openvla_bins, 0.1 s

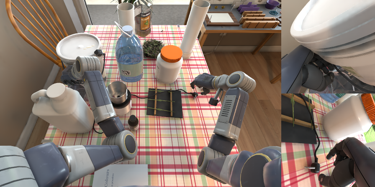R 302 -18 714, 17 37 91, -71 -59 37, 24, tips 15 20 124, 15 74 125, 6 43 74, -10 40 66, -21 40 59. L -311 -62 675, -15 47 87, 90 44 -9, 3, tips 16 -40 122, 21 -57 125, 4 -57 126, -13 -58 123, -28 -79 109. Base. Head 0 57. Camera 658, 0 -54 -84

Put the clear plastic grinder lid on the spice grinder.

128 128 128 128 128 128 64 128 128 128 128 128 128 128 128 128 128 128 128 128 128 128 127 130 123 130 122 123 255 128 141 125 127 116 125 128 116 125 128 116 124 127 121 124 128 128 128 128 128
